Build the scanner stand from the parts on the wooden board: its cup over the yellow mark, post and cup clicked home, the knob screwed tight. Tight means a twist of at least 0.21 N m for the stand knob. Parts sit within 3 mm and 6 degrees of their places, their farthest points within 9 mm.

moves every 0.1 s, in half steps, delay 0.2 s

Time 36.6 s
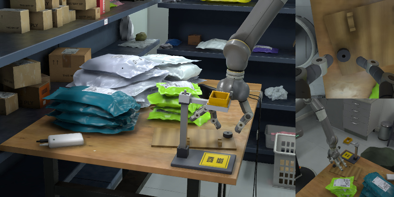C517 R574649636494600502407494535048t500463675i530624657m500535678r470624657e632499616

R500514500
R502510500
hold
R500502500
hold
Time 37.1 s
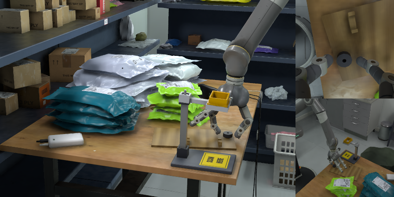C517 R574653635494600502407494535048t500463675i530624657m500535678r470624657e630502616

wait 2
Rt500507500m500492500
Rt500511500m500489500
Rm500489500
Rt500503500m500498500
Rt500506499i500499501m500489497r500499501
Rt500516494i500496504m500473489r500496504
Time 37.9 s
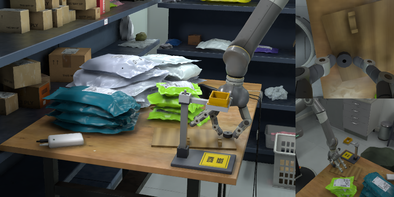C517 R574653635494600502407494536031t500472675i530624657m500526678r470624657e630502616

Rt500527489i500492507m500459480r500492507
Rt500528488i500491507m500460479r500491507
R500494502t500529488i500492506m500459479r500492506
R500482502i500492506r500492506
R500468502i500492505r500492505
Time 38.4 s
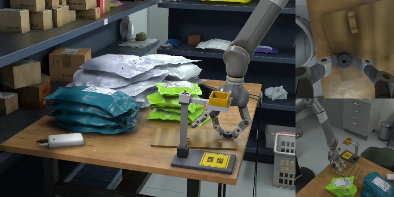C517 R574653635494600502407494536025t500473675i530616664m500522677r470616664e630502616

R500456504i500492505r500492505
R498442502i500493504r500493504
R494430501i500493504r500493504
R490418495i500493504r500493504
R485408491e543462484
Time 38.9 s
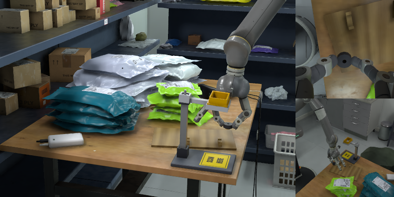C517 R574641636494600502407493536025t500474675i530605671m500522677r470605671e638493616

R477398484i500496502r500495502e545464482
R468394475
R463400467502484498500
R461412461502454498500i500497501r500497501
R461428463502430496500
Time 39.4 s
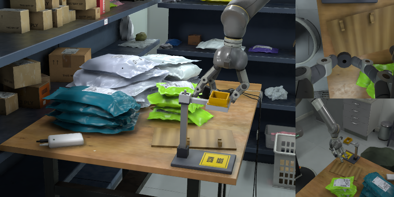C517 R568614632493600502406493534025t500474675i530599675m500522677r470597675e649484613

R465446469503414494500
R469460471503406494500i500498501
R469464469501402494500e485508515
R469464469500402496500e481510514
R467468467500404496500
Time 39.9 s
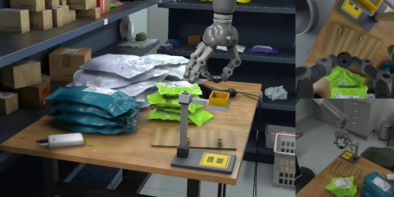C517 R558597622497600501408498460025t500474675i530595676m500522677r470595676e648484618

R467472465500404496500
R465474463498402496500
R465476463498402496500
R463480461496404498500
R462484459496404498500
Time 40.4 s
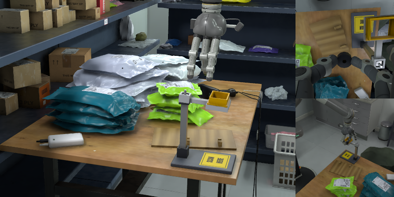C517 R549589612501600499479499402025t500474675i530594677m500522677r470595676e640489622

R462488459496404498500
R462494457494406499500e459548493
R462502459494410499500
R464512459496424500500
R467524463496444500500
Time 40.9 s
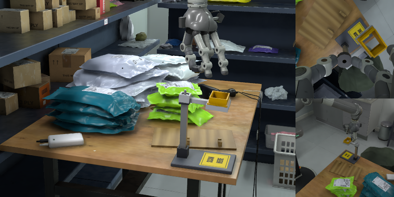C517 R538585601505600497565495424025t500474675i530594677m500522677r470595676e629502622

R473532470496466500500
R485536483498486500500
R493526493
hold
R500500500
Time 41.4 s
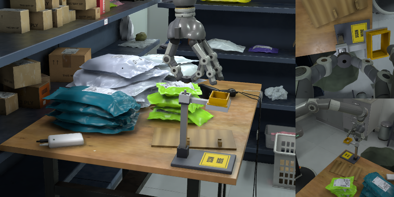C517 R532593593507600497588493453025t500474675i530594677m500522677r470595676e622513619

hold
hold
R500504500
R500508502
R498510502
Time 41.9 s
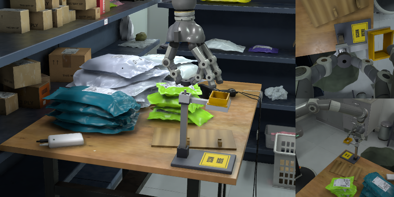C517 R531594593506600497588493453025t500474675i530594677m500522677r470595676e622513619

R498510502
R498512502
R500512502
R500512500
R500510500
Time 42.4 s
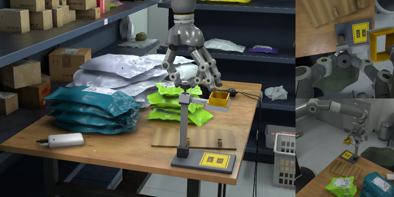C517 R531597593506600497588493453025t500474675i530594677m500522677r470595676e622514620

R502508500
hold
R502502500
R500502500
hold
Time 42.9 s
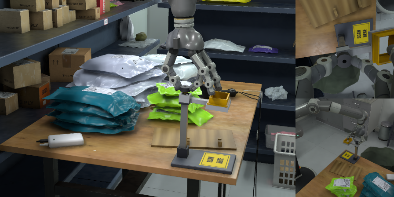C517 R531599593506600497588493453025t500474675i530594677m500522677r470595676e621515620

hold
R502502500500528500500
R502502500500558500500
R502502500498578500500
R502502500498588500500
R502502500500594500500
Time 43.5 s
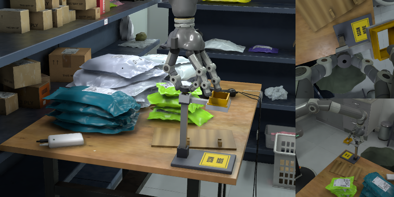C517 R531599593504600495571494430025t500474675i530594677m500522677r470595676e623512619

R502502500500596498500
R502502500498596500500
R502502500498596500500e518482476
R502502498500594500500
R500502498500594500500
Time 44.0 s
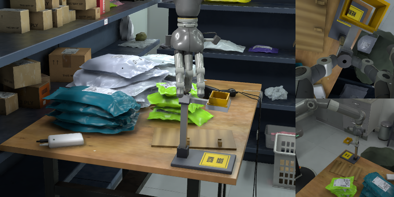C517 R531599593498600493488493401025t500474675i530594677m500523677r470595676e627507615

R502502498498596500500
R500502498498598500500
R500502498500598500500
R500502498500598500500
R500502498500600500500
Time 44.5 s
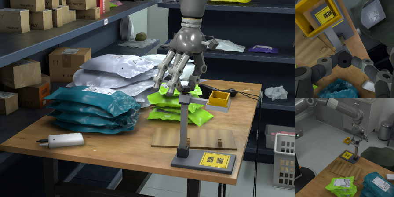C517 R531599593494600496413493451025t500474675i530594677m500523677r470595676e630505608

R500502498500600500500
R500502498500602500500
R498502500500604500500e501524460
R498502500500604500500
R500502500500604500500
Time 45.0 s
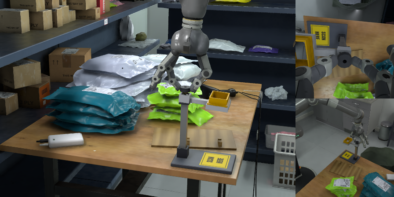C517 R531599593494600503411493545025t500474675i530594677m500523677r470595676e631509598

R500502500500606500500
R498502500500608500500
R498502500500610500500
R500502502500610500500
R500502502500610500500
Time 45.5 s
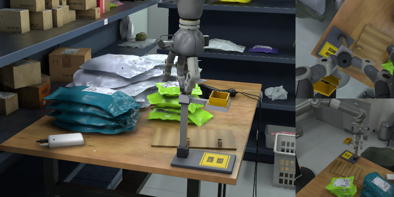C517 R531599593499600506492494599025t500474675i530594677m500523677r470595676e629518593

R500502502500610500500
R500502502500610500500
R500502502500608498500
R500502502500608498500e492528499
R502502502500608500500
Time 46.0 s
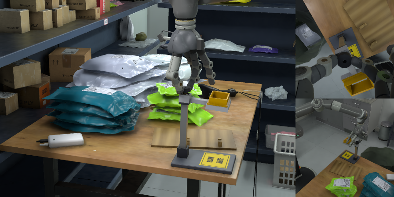C517 R531599593505600504583494555025t500474675i530594677m500523677r470595676e625526592

R502502502500606500500
R502502500500598500500
R502502500500578500500
R502502500500554500500
R502502500498526498500
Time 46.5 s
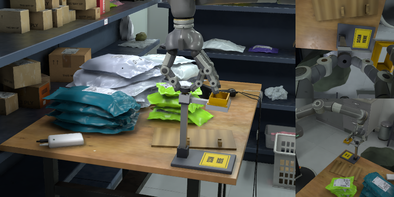C517 R531599593506600498592494461025t500474675i530594677m500523677r470595676e626529589

hold
R500502500500500500500
hold
hold
Rt500519493m500472488
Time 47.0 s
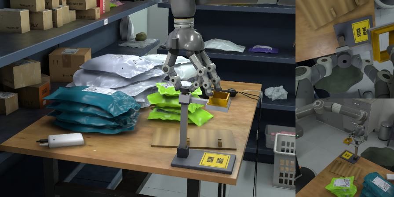C517 R531599593505600496583494445025t500474675i530594677m500523677r470595676e626529589

Rt500504499m500493498
R502502500t500499500m500501500
R502502500500494500500t500498500m500502500
R500502500500470500500t500497500m500503500
R500500500500444500500t500497500m500503500
R500498500500418500500t500497500
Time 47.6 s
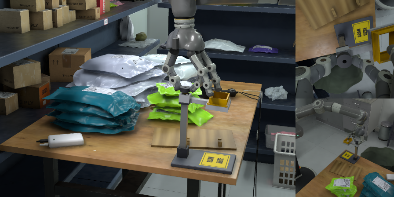C517 R531599593506600497588494454031t500471675i530594677m500525677r470595676e626529589

R500496498500398500500i500510495m500503500r500510495e497496508
R500494500500392500500i500517491m500503500r500518490
R500496500502392500500t500499500i500517490r500520489
R500496500500390500500t500498501i500516489r500518488
R502498500500390500500i500513490r500512491
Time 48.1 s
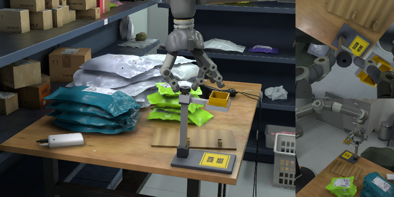C517 R531599593506600503590493544038t500469675i530608670m500530677r470610668e626526592

R500498500500392500500i500512491m500501501r500508493
R502500498500392500500i500508494r500505495
R500500500500390500500r500503497
R502500502500392500500i500501499r500502498
R502498502500392500500
